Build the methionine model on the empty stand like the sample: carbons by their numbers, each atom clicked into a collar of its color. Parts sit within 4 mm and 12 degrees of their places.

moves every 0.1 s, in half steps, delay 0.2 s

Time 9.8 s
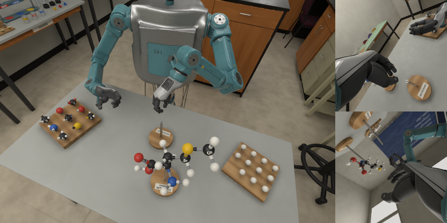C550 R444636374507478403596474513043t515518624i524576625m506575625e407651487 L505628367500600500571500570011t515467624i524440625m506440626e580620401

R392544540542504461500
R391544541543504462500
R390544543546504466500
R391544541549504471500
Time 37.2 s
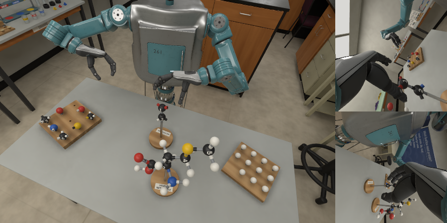C550 R440616400532582452592485535043t515518625i524576626m507576626e378610467 L510615374447580472585548476096t515512623i524395624m506394625e596633414

R463528511501510503500e500510539 L494498498496506502500
R459534513501512503500 L494500498498506503500
R436552522499520504500 L493498500495508504500
R415572531502528508500 L494500501495508504500
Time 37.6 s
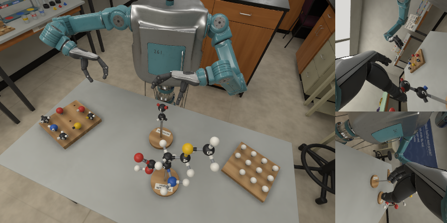C550 R431622403527582449595486527043t515518625i524576626m507576626e375603481 L508615373444578472582549471096t515512623i524395624m506394625e594633413

R403590538501534516500 L497500501
R408602538501536523500e549568580
R422612531504536529500e544546574
R440614519505534535500
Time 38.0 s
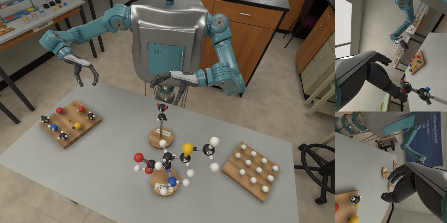C550 R413638409510583445599493507043t515518625i524576626m507576626e382622494 L507615374441576473580550466096t515512623i524395624m506394625e593634413

R462608498503528534500
R480592479504520529500
R489574470504512519500
R492554470502506511500
